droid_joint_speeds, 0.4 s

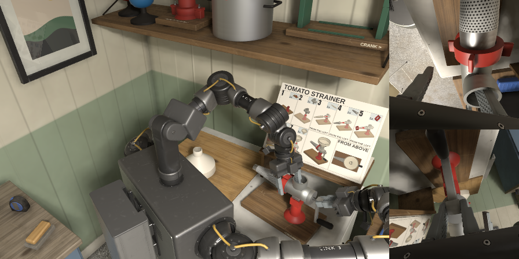R joints 99 41 -112 88 -32 51 -125, 545 -151 174, -23 79 -56, -96 -26 2, 22. L joints 113 4 -102 97 -60 20 91, 485 -53 204, 0 -29 -96, 99 -13 5, 69. Torso joints 731. Base. Camera -235 -622 1076, 42 71 -56, 84 -54 -6

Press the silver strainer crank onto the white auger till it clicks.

[-0.15, 0.09, 0.16, 0.13, 0.14, -0.16, 0.17, 1.00, 0.00, 0.00, 0.00, 0.00, 0.00, 0.00, 0.00, 0.36, 0.000, 0.000, 0.000, 0.000]
